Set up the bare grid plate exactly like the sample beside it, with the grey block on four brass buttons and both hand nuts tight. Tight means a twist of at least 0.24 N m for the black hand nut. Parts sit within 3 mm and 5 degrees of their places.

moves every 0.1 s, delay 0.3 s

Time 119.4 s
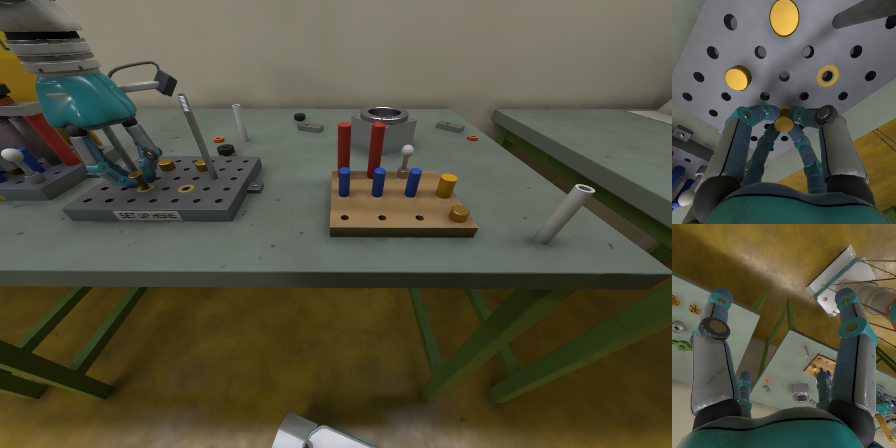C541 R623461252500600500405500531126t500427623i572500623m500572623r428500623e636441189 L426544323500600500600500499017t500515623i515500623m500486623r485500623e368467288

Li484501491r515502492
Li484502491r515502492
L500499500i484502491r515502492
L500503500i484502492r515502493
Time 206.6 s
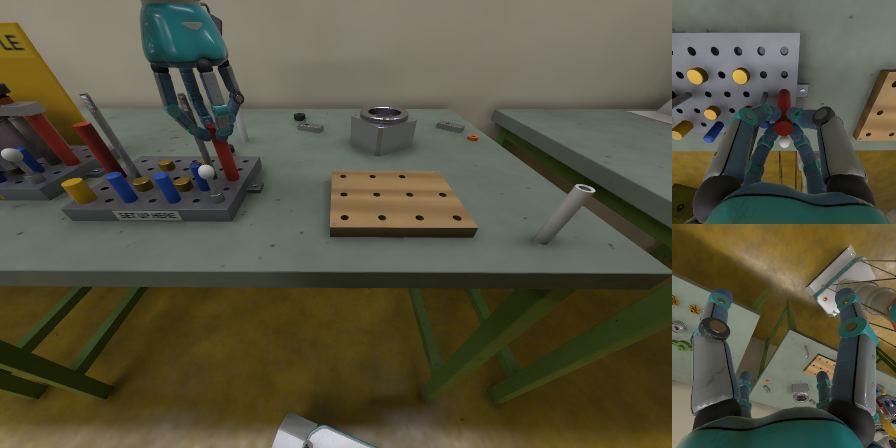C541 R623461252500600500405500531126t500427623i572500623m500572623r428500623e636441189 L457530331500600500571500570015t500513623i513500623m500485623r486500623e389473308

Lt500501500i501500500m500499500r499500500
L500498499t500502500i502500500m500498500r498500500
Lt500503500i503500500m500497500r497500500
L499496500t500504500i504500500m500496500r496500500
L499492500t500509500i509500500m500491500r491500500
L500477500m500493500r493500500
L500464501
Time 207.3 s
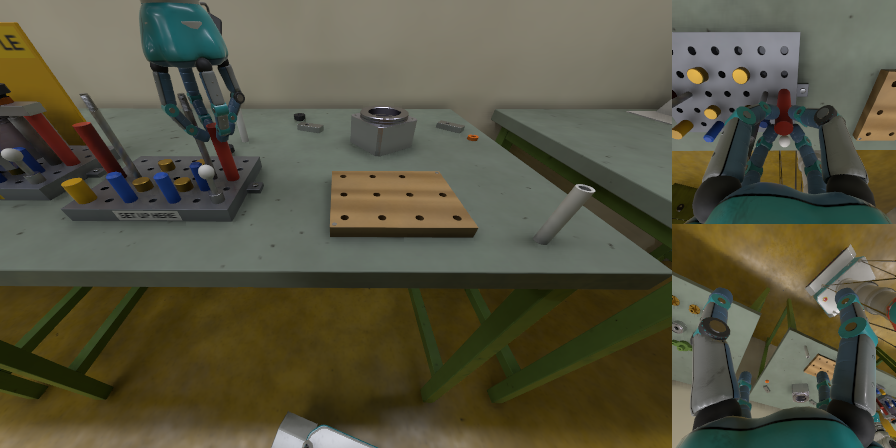C541 R623461252500600500405500531126t500427623i572500623m500572623r428500623e636441189 L457530331500600500571500570021t500516623i516500624m500483623r483500624e389473308

L498461509
L495467521
L491485533
L490503541
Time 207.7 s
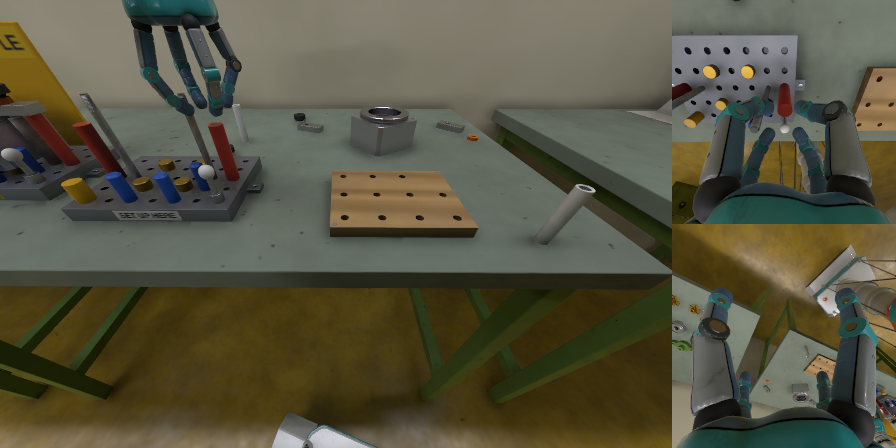C541 R623461252500600500405500531126t500427623i572500623m500572623r428500623e636441189 L457519332500600501571500570036t500524623i524500624m500476623r476500624e389469308

L489511545
L489512545
L489511544
L489511544
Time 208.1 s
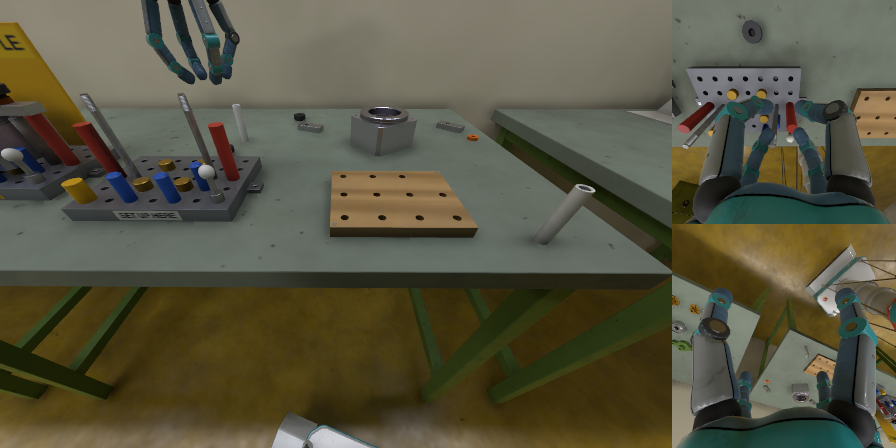C541 R623461252500600500405500531126t500427623i572500623m500572623r428500623e637441189 L454515347500600500571500570036t500525623i525500624m500475623r476500624e391467310

L489511545
L489512544
L490515541500501501500
L491516536
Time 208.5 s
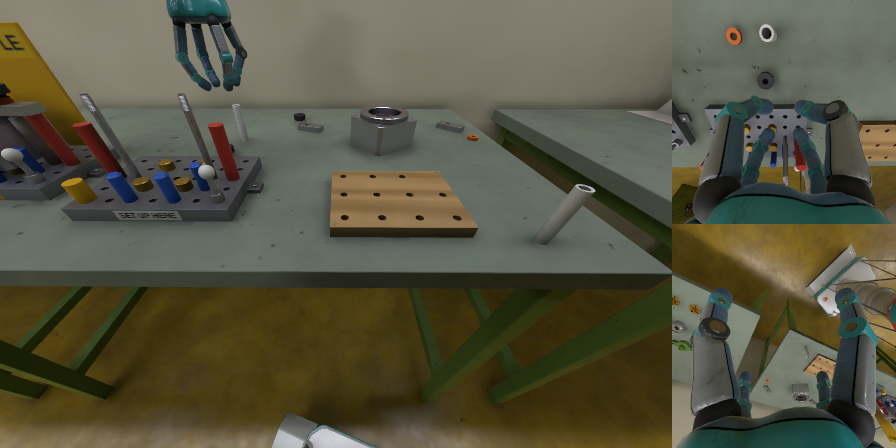C541 R623461252500600500405500531126t500427623i572500623m500572623r428500623e636441189 L449521367500600500571500570036t500525623i525500624m500475623r476500624e398471314

L495511521501500500500
L498504507
L499500500
L500500499
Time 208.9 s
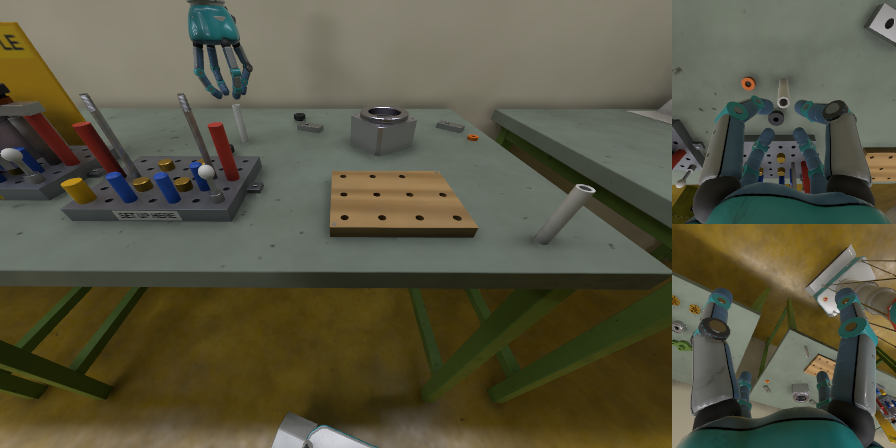C541 R623461252500600500405500531126t500427623i572500623m500572623r428500623e636441189 L445528384500600499572501569036t500525623i525500624m500475623r476500624e413474319

hold
hold
hold
L500505501
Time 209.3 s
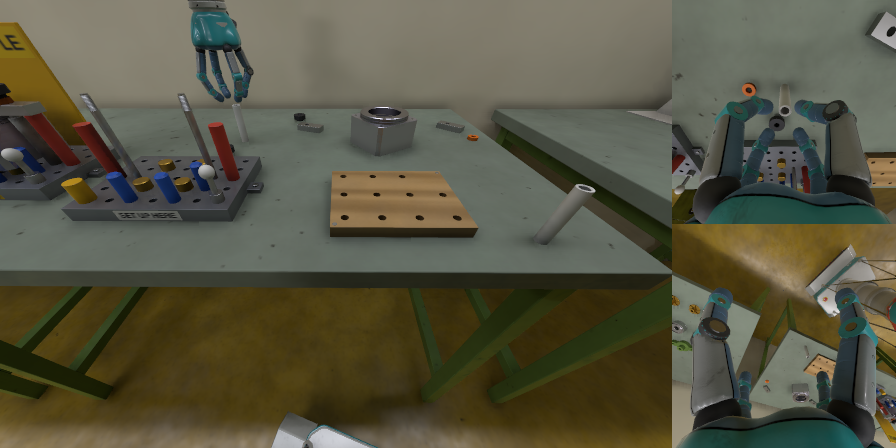C541 R623461252500600500405500531126t500427623i572500623m500572623r428500623e636441189 L445529385500600500572500570036t500525623i525500624m500475623r476500624e415475319

L501513503
L501514503
L500509501
L500504499
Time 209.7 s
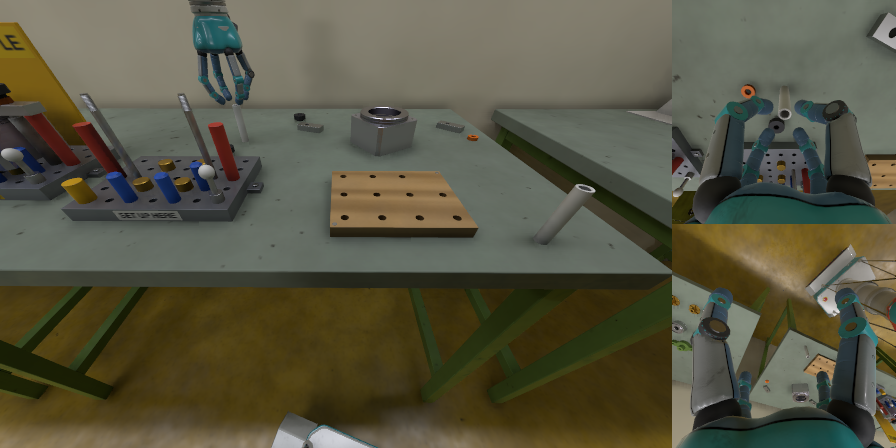C541 R623461252500600500405500531126t500427623i572500623m500572623r428500623e636441189 L445530386500600500572500570036t500525623i525500624m500475623r476500624e415475319

hold
hold
hold
Lt500495500i494500500m500505500r506500500
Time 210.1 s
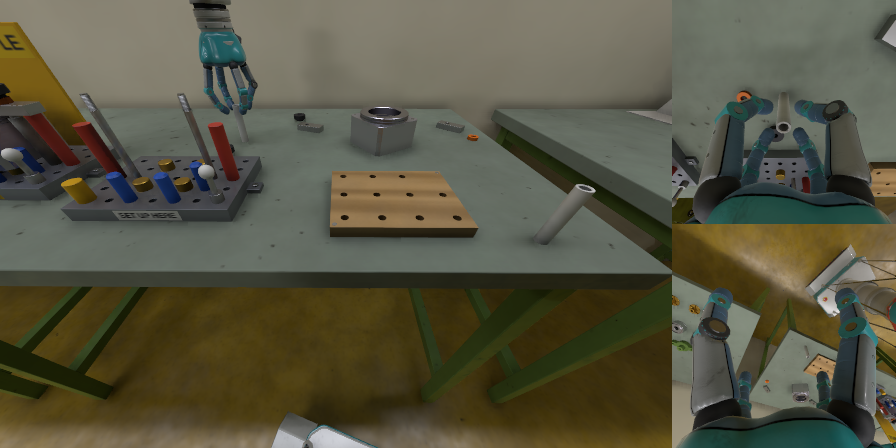C541 R623461252500600500405500531126t500427623i572500623m500572623r428500623e636441189 L445535386500600500572500570036t500525623i525500624m500475623r476500624e417478320

hold
Lt500495500i494500499r506500499
Lt500495500i494500499m500505500r506500499
Lt500495500i494500500m500505500r506500500
Lt500495500i495500500m500505500r505500500
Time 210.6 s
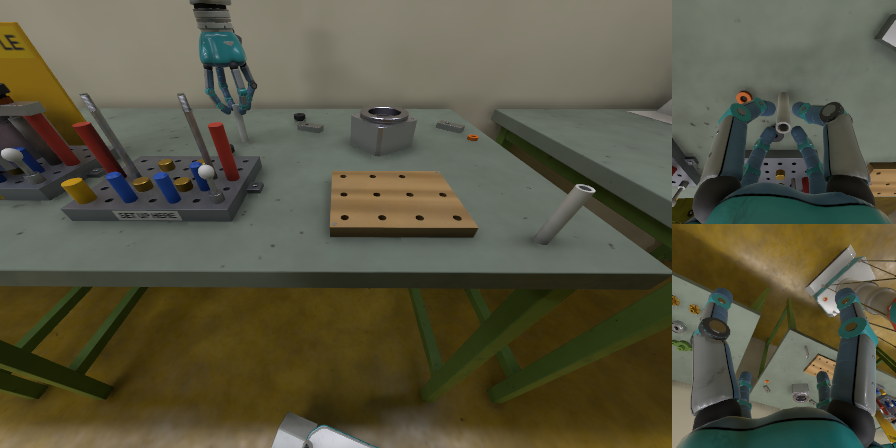C541 R623461252500600500405500531126t500427623i572500623m500572623r428500623e636441189 L445535386500600500572500570031t500521623i522500624m500478623r479500624e417478320

Lt500495500i495500500m500505500r505500500
L499496499t500495500i494500500m500505500r506500500
L499485499t500495500i495500500m500505500r505500500
L500472496t500495500i499500500r501500500
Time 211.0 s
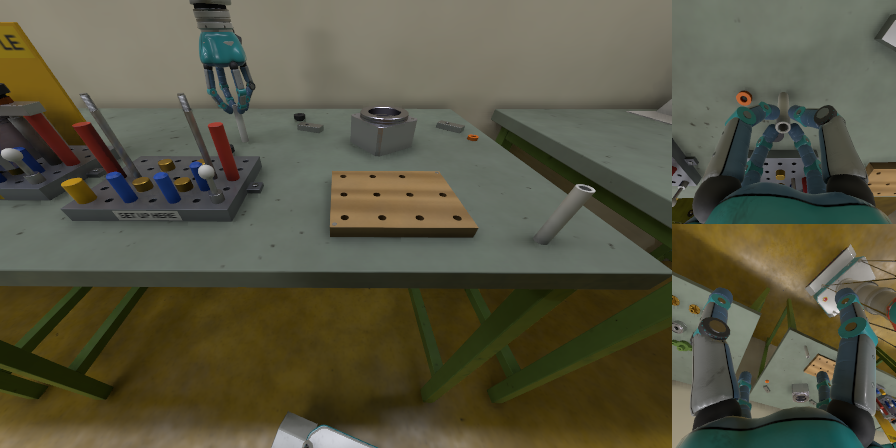C541 R623461252500600500405500531126t500427623i572500623m500572623r428500623e636441189 L445535386500600500572500570019t500515623i515500623m500484623r485500623e417478320

L502467483t500497498i494500497m500505497r506500497
L503468468t500493495i486500492m500513493r514500492
L502470460t500488492i480500488m500519488r520500488
L503472458t500487492i479500487m500520488r521500487
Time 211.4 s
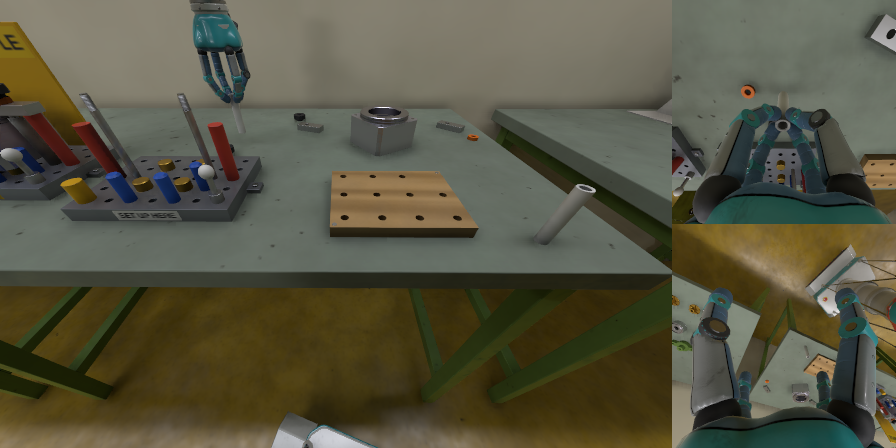C541 R623461252500600500405500531126t500427623i572500623m500572623r428500623e636441189 L445528385500600500572500570013t500511624i513500624m500486624r487500624e415475319

L503472458
L503473457
L503473457
L503472458
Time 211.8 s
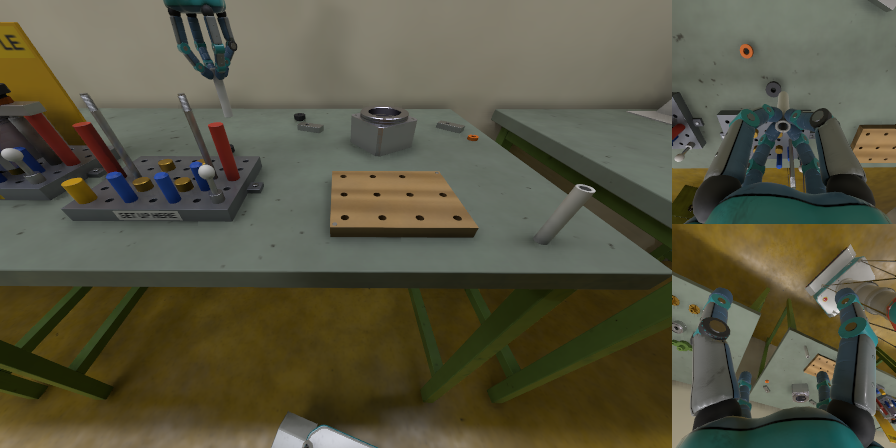C541 R623461252500600500405500531126t500427623i572500623m500572623r428500623e637441189 L446517370500600501572500570010t500510622i512500623m500487623r489500623e400469315

L504472458
L504473458
L503472458
L503474460
